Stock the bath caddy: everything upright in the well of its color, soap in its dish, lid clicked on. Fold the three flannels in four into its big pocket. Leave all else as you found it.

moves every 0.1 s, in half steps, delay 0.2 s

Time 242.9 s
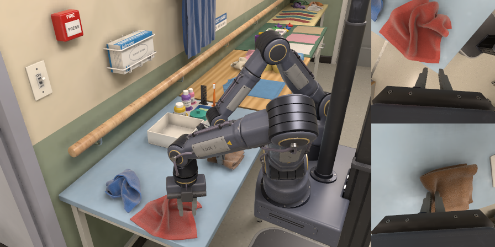C530 R526706520509598515555482581008e566585514 L492684428500600500600500506027e549584393

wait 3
R502504499
R502502499
R503498501
R503494501
R503488501
R503484501
R504478505
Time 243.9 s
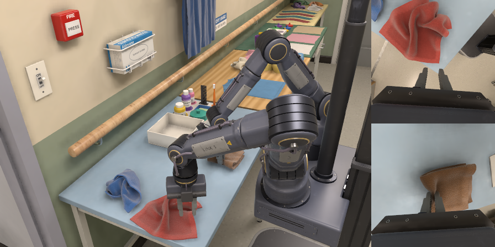C530 R526705520509598515555482581008e567584515 L492684428500600500600500506027e549584393

R505472507
R505468507500498500500
R506466508502498499500
R506462510
R507460512502500499500
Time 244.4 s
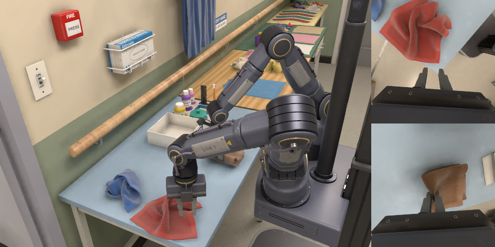C530 R527698521509598515554483582008e572580517 L492684428500600500600500506027e549584393

R507458512502498499500
R508456514
R511456515501498497500e528482506
R509456518
R508456519502498499500
